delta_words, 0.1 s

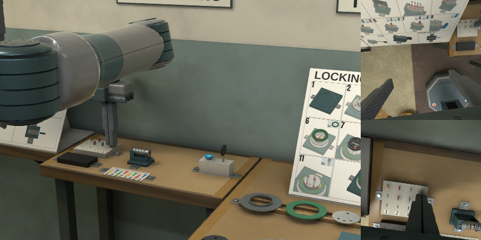R -199 556 1550, 0 100 0, 90 -1 -43, 1. L -525 284 1528, 0 100 0, 94 0 -35, 128. Camera 590, -1 31 95, 100 2 0

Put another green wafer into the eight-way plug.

R up 12 cw 2 close 1 L right 0 tipaway 0
